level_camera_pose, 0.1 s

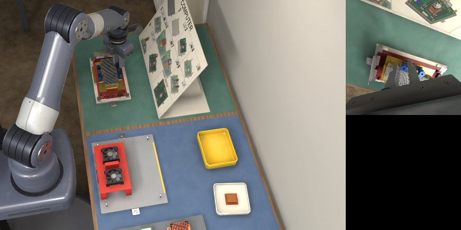R -122 1390 1272, 0 100 0, 74 0 -67, 22. Base. Camera 2269, 5 80 60, 100 -6 0
R470848568500600500574500433022 B500500500

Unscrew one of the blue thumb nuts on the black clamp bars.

R469847568500600500586500449000
